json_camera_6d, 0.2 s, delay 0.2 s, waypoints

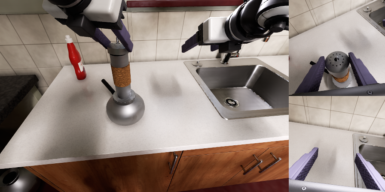R 185 -163 448, -9 -10 99, 99 -7 8, 92. L -74 -142 370, 20 9 98, 96 19 -21, 58. Base. Camera 417, 0 -75 -66
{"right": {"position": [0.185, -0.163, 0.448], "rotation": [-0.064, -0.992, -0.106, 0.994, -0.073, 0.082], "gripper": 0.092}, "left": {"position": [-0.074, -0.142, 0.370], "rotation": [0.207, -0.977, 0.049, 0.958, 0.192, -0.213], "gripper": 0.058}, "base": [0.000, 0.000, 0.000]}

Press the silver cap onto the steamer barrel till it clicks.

{"right": {"position": [0.184, -0.163, 0.448], "rotation": [-0.064, -0.992, -0.106, 0.994, -0.072, 0.082], "gripper": 0.092}, "left": {"position": [-0.075, -0.135, 0.374], "rotation": [0.179, -0.981, -0.077, 0.958, 0.191, -0.214], "gripper": 0.048}, "base": [0.001, 0.000, -0.001]}
